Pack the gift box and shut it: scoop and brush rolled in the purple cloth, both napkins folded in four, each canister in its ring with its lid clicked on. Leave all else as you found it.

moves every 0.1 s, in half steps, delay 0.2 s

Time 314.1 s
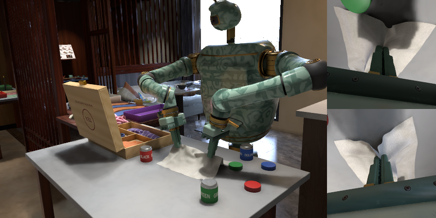C512 R511597516517597483568501573002e476535592 L540597488482597516432500426002e616523458

R507452523502504499500 L500450520500504500500
R507456530500504500500 L504456522499506498500
R512460534500506500500 L506460528499506498500
R512468541500506500500 L507466534502506499500
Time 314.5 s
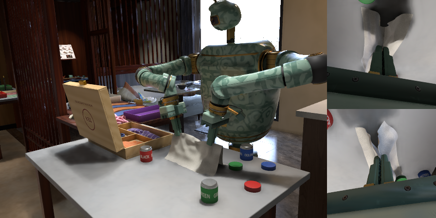C512 R512586520517597483570500571002e474529595 L541586491482597517430500428002e617518458

R516476543502506499500 L509474538502506499500
R518480547502506499500 L511480541500506500500
R518482549502506499500 L511484543500506500500
R518484549500506500500 L511484543500506500500
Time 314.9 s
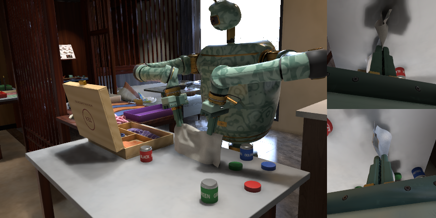C512 R514579528516597482573501568002e471526601 L542579498484597518427500432002e616515458

R518486547500506500500 L511484541500506500500
R514488540 L510488535502506499500
R509492529502502499500 L507492525502504499500
R507496514502502499500 L506496513
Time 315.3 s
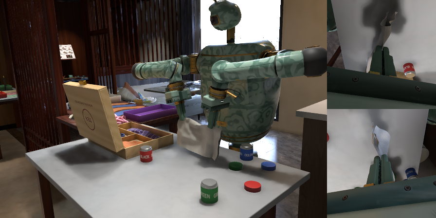C512 R518575539515597481577501564002e468524608 L544575507484597518424500435002e613513459

hold
hold
R500500500
hold
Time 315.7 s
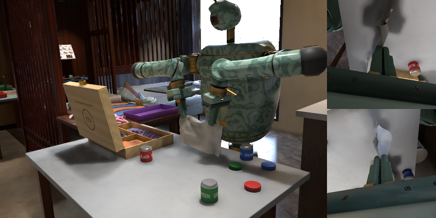C512 R520574542515597481577500563002e468524610 L546574510485597519423500436002e612513459

hold
hold
hold
hold
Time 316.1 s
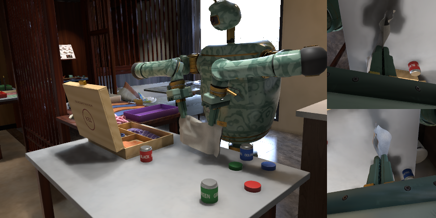C512 R520574542515597481577500563002e468524610 L545574510485597519423500436002e612513459

hold
hold
hold
hold
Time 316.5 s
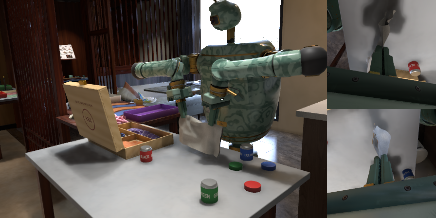C512 R520574542515597481577500563002e468524610 L545574510485597519423500436002e612513459

hold
R504508503 L505508502
R508518503502500499500 L510516502502502499500
R510530502 L512528501
R508538498503500496500 L512538497503502496500e505512497
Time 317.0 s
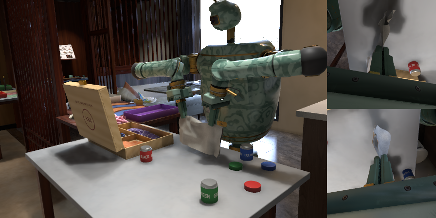C512 R520575543515597481577500563002e468524610 L546575510485597519423500436002e612513459

R500540491505500496500 L504540489503502496500
R491536485505498496500 L492534482504502494500
R483530477502498495500 L483530477504502494500
R476526476 L477528475503502496500
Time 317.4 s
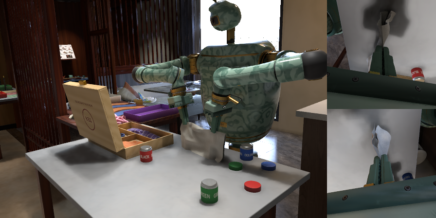C512 R521582542517597484577497563002e468529609 L548581510487597521422503437002e613516458

R474524477501500497500 L474526477502502499500
R474524477503500496500 L474524477501500497500
R476526476503500496500 L476526476501500497500
R476530478501498497500 L476530478501502497500
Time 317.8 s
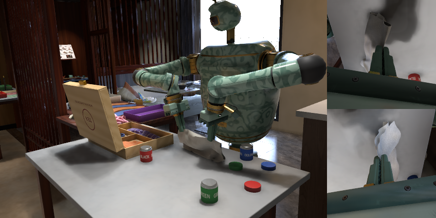C512 R517588538520597486576494564002e469532607 L544588505491597523421507439002e610519459

R477532480501498497500 L477532480502502499500
R476532482 L475532481502500499500
R478532482502500499500 L476532482502500499500
R478534482 L479532483
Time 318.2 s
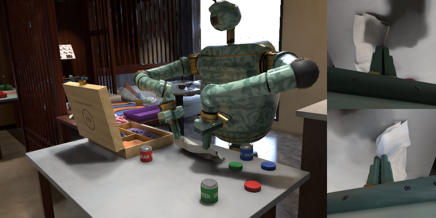C512 R511596532523597488575490565002e470535605 L537595500493597525421510440002e605522459

R479534483 L481534483500500500500
R480532485 L482534484
R482526486 L483528488
R489518490 L486518489
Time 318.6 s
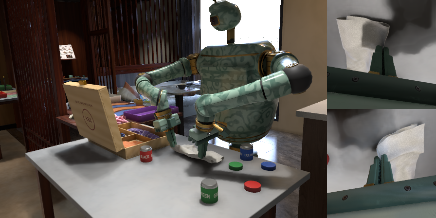C512 R506603528524597490575488565002e472539602 L533602496494596527421512440002e601526461

R493508494
hold
L501498502
hold
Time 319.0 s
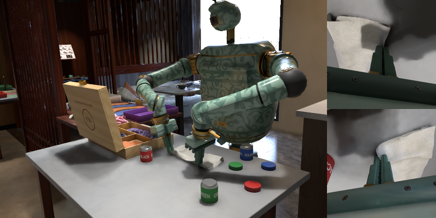C512 R503608526524597489575489565002e473541601 L530607493494596526421512440002e598529462

hold
R502498499499500498510 L499500498500500500510
R499498498499500498512 L497498499498500501512
R496498497498502501500 L496498497
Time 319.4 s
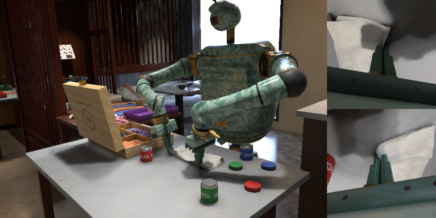C512 R503608526524597489575489565005e473541601 L530607493494596526421512440007e598529462

R495494494498502501508 L493496494498500501508
R490488489496500502500 L489490490497498504500
R485484487497500504503 L485484487497498504503
R486478489498502505500 L485478487497498504500
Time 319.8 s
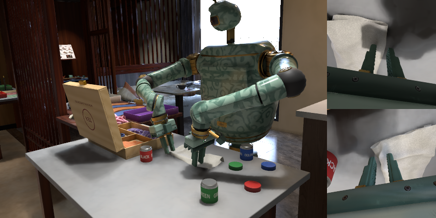C512 R502607525524596488576489565022e473541601 L528606492493597525421510439022e598529462

R489474492495502504503 L487474491495500504503
R494472496495502504500 L495470494495500504500
R496470502497502504500 L499468498495498504500
R499470503497500504500 L502468499497498504500
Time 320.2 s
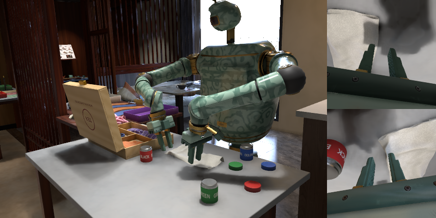C512 R499602522521597485577494564028e473538600 L525602490490597522421506439028e597526462

R503468505497500504505 L504468500497498504505
R503468505497502504500 L507470501497500504500
R503470505497502504500 L508470503497500504500
R503476505499500503500 L506476504
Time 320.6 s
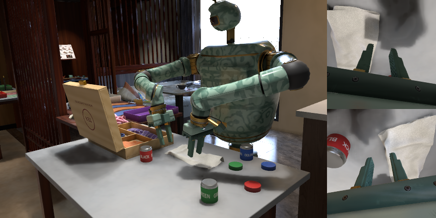C512 R499596523518597483577497564033e471534602 L526596489487597520422503437033e600523461

R502484504499500503500 L503484501
R502492504 L502492499
R501496502
L501498502
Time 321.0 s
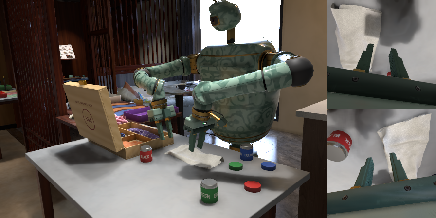C512 R499591524516597481578500563033e470531603 L527591490486597519422501437033e602520460

hold
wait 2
R500498500502506499500 L505498502497506504503
R499496498504514498504 L511498504493514503504
R497492495508522498500 L517496508489522505500
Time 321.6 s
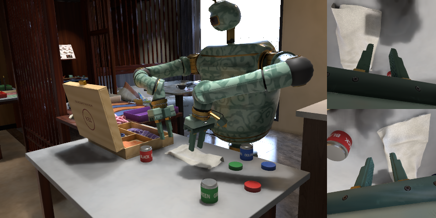C512 R499591524516597481578500563033e470531603 L527591490486597519422501437033e602520460

R497490493510528498500 L518494511489528505500
R497490495510532498500e507502486 L519492509487530506500
R497492495510534498503 L519494509486530504504
R497492495510532498500 L520494510486530504500
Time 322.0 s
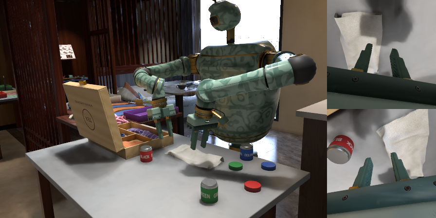C512 R499590523515598483585496553037e471530601 L529590491485598515415495447037e604519460

R497490493510530498500 L520494510486532504500
R497490493510532498500 L520494510486532504500
R499492494510532498504 L519496513486530504503
R502494495510532498500 L519496513486530504500e504482500
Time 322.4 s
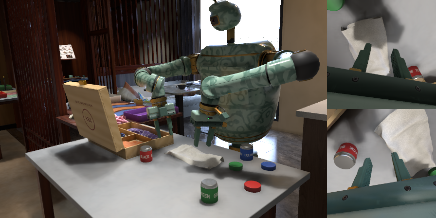C512 R498588521513598488596491528040e472530598 L534589493484598508405486472041e606516459

R499494494510532498500 L518496514486532504500
R502496495511530499500 L515496513486532502500
R505496496511530499503 L514498516485530500503
R505498496509532500500 L513500518485530500500
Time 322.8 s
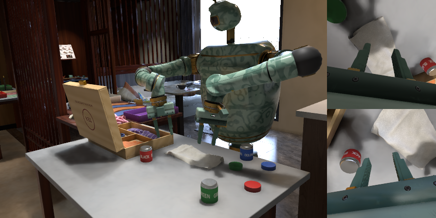C512 R498587520513599491599488506044e474529594 L537588495482598503402482493044e607513459

R505498496510532502500 L511500519487530500500
R507500497512532501500 L511502519486530498500
R509502496512532501503 L511504519484530499503
R509502496510530502500 L509502520484530499500
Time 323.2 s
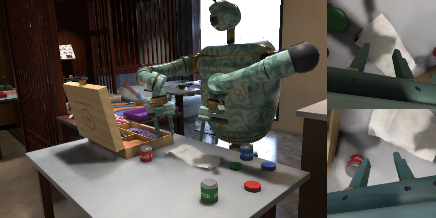C512 R498586519511599497597488478047e476529591 L540588499480598496404482521047e605510460

R509500496510530502500 L509502520486532498500
R509500496509532500500 L509502520486532498500
R511502495511532499503 L508502521484530499504
R513504494512530501500 L506504526484530499500
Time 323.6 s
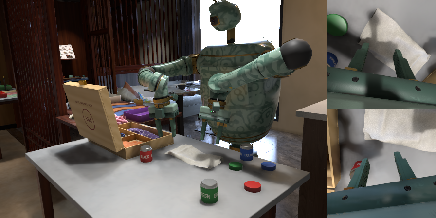C512 R500587518510599502589492456050e478529587 L542589503480597489412487545050e600507462

R518508492510530502500 L503508530486530498500
R530516484508526503500 L494514538486526498500
R541526479507522501500 L484522545488520497500
R546534476504514500500 L476526549492514497500
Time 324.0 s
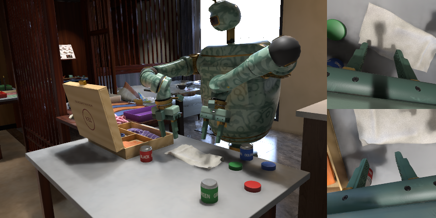C512 R503588516510599507576497435053e482529582 L543590508477596483424494565054e592505465

R548538475501508502500 L472530544496508500500
R546544481 L472538535
R541548488498502501500 L472542524498502501500
R531542495500502500500 L475538514
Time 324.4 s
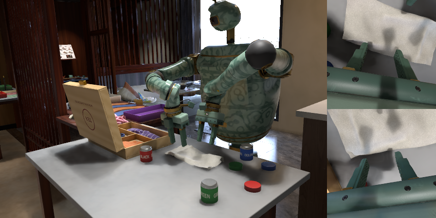C512 R511594512511599510568500427053e489534575 L539595517477595479432499573054e577507472

R520532500 L481530507
R511516499e509518500 L493516503
hold
hold
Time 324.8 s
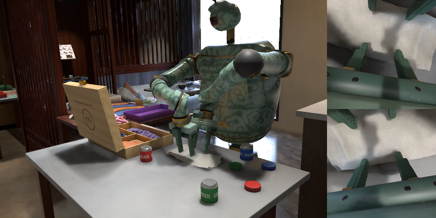C512 R519604509510599510567500426053e494540573 L533604521477595478432500574054e570514476

R501500502
hold
hold
R500506500 L499506498
R499512498 L496512497502500499500
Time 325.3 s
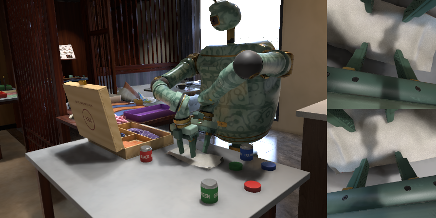C512 R519605509510599510567500426053e494541573 L533605522477595479432500574054e569514477

R499516498 L496514497
R497514499 L496512497
R497508499 L499508498500502500500
hold
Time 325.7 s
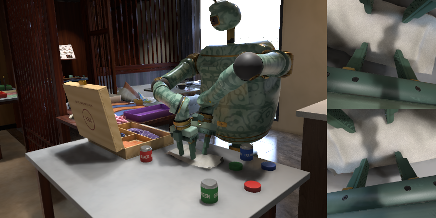C512 R519607509510599510567500426053e495542573 L532607521477595479432500574054e570516476

hold
hold
R503500501
R503502501 L500502500
R501506502 L500504500
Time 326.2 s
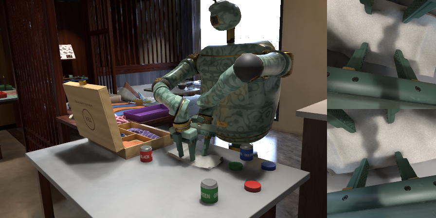C512 R519608509510599510567500426053e495543573 L532608521477595480433500574054e570517476

R501506502 L499504498
R501506502 L499504498
R500506500 L499506498
R500506500 L500504500
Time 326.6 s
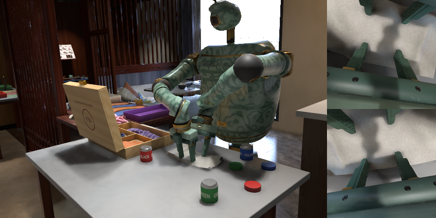C512 R519609509510599510567500426053e495543573 L532608521477595480433499574054e570517476

R500506500
R500508500499500498495 L500506500499500498494
R500506500
hold
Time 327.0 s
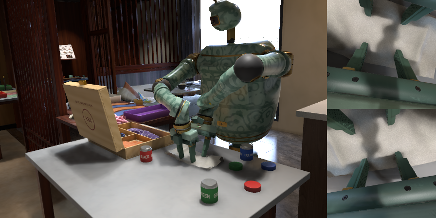C512 R519610509510599510567500426053e496544572 L532608521477595480433499574054e570517476

L501504497
R502506499500500500495 L501504497500500500496
hold
hold
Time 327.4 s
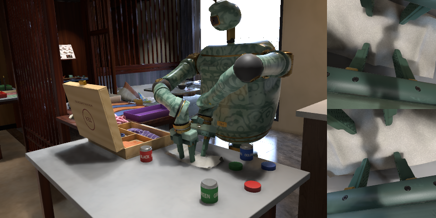C512 R519610509510599510567500426048e496544573 L532608521477595480433499574048e570517476

R500504500
R501504502499500498496 L501506497499498498495
hold
R502506499
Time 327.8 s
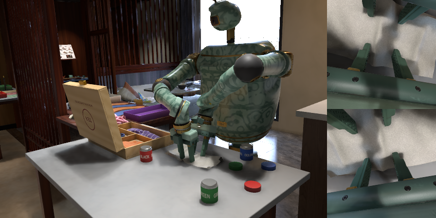C512 R519610509510599510567500426040e496544572 L532609521477595480433499574039e570517476

R502506499 L502504499
R501506502500500500494 L502506499499500498495
hold
hold
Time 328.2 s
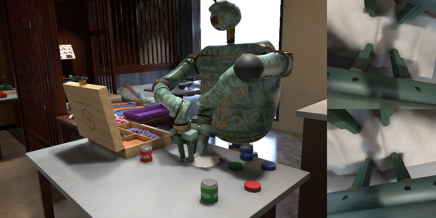C512 R519610509510599510567500426034e496544572 L532609521477595480433499574035e570517476

R502504499499500498500
R502506499499500498496 L501504497500500500496
hold
hold
L502506499
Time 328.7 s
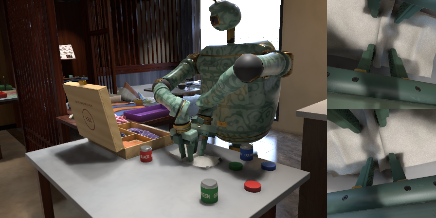C512 R519610509510599509567500426030e496544573 L532608521477595480433499574031e570517476

R501506502500500500495 L502506499499500498495
hold
hold
hold
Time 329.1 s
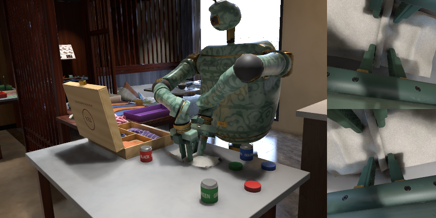C512 R519610509510599509567500426025e496544573 L532609521477595480433499574026e570517476

R500504500499500498496 L501506497500500500495
hold
R502506499
L502504499
R502506499500500500494 L502506499497500499495
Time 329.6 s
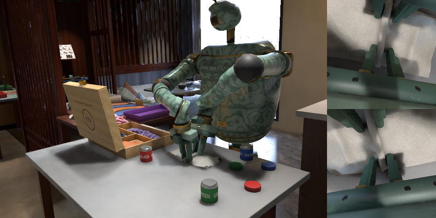C512 R519610509510599509567500426022e495544573 L532609521477595480433499574021e570517476

hold
L501506497
hold
R501506502501500497496 L501504497499500498495
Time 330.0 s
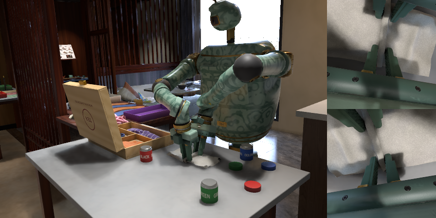C512 R519610509510599509567500426016e495544573 L532608521476595479433500574017e569517476

hold
L502506499
R502506499500500500500
R502506499500500500496 L501506497500500500497
L501506497502500499497
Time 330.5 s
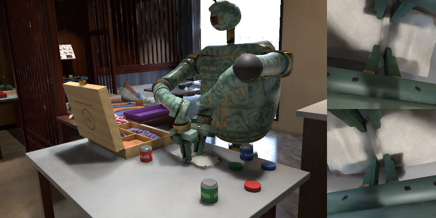C512 R519610509510599509567500426013e495544573 L531608521477595479433500574012e569517477

hold
hold
L502506499499498498494
L502506499499498498494
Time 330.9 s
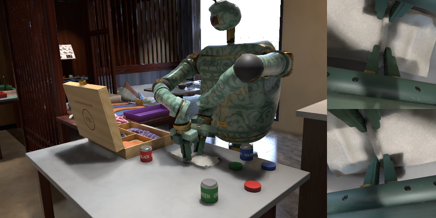C512 R519610509510599509567500426010e496544573 L531609521477595480433499574011e570517476

L502506499500500500497
hold
hold
L502504499499500498500
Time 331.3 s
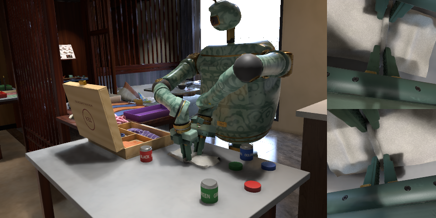C512 R519610509510599509567500426010e496544573 L531609521477595480433499574009e570517476

hold
L501506497
hold
hold
hold
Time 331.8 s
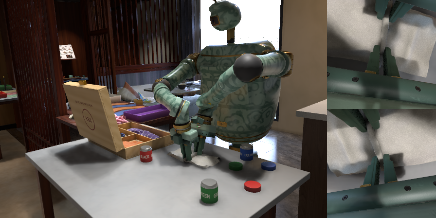C512 R519610509510599509567500426010e496544573 L531608521477595480433500574009e569517476

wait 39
R501506502500500500495
R501506502500500500495
hold
hold
hold
hold
R500508500
hold
R500506500
hold
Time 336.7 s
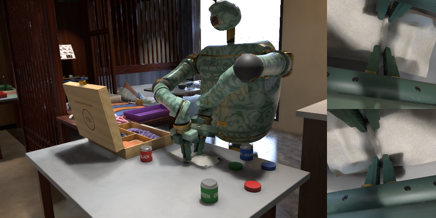C512 R519610509510599509567500426007e496544573 L531608521477595480433500574009e570517476

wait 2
R500502500 L502502499
R500498500 L504496498
R499490503499500498500 L502490499
R501484502 L501484502498500501500
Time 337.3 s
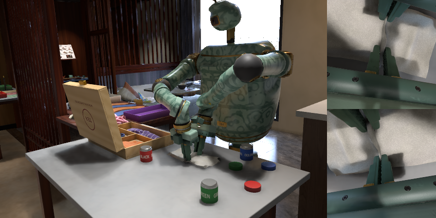C512 R519610509510599509567500426003e496544573 L532608520477595480433500574008e570517476

R501480502 L501482502
R500480500 L501482502
R500480500 L502482499
R500482500 L503482501
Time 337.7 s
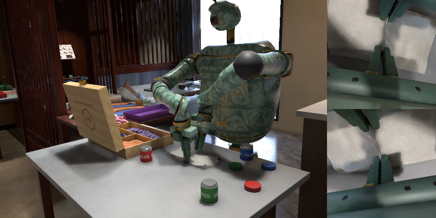C512 R519606509511599509567499426003e494542573 L532605520477595479433500574006e570515476

R500482500 L501482502
R500482500 L500482500
R500484500 L501486502
R501488502 L501490502
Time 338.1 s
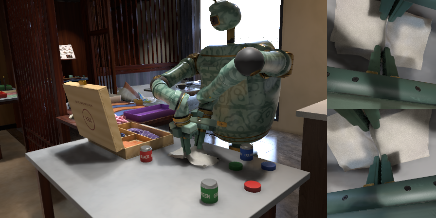C512 R519603509511599509567499426003e493540573 L532602520477595479433500574006e570512476

L501494502
R500498500
hold
hold
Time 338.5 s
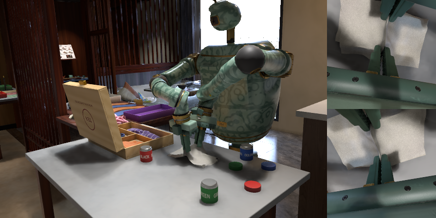C512 R519601509511599509567499426003e493539573 L532600520477595479433500574006e571510476

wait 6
R500490500 L500490500
R500478500 L500478500
R500464500 L501464502
R501456502501498502500 L501456502
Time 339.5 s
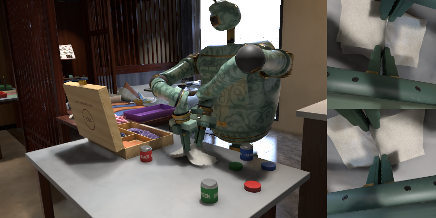C512 R519599509511599509567499426003e493538573 L532598520477595479433500574006e571510476

R500452500 L500452500
R500452500 L500452500
R500452500 L498452501
R496452502 L496454502502500499500
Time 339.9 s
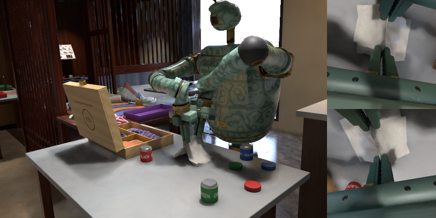C512 R519590509510599509568500426003e492533572 L532589520477595479433500574006e573504475

R495452503501500502500 L493452503
R493452503 L490454502501500502500
R489454505501502502500 L488454503
R484456508502502504500 L485456505502500504500
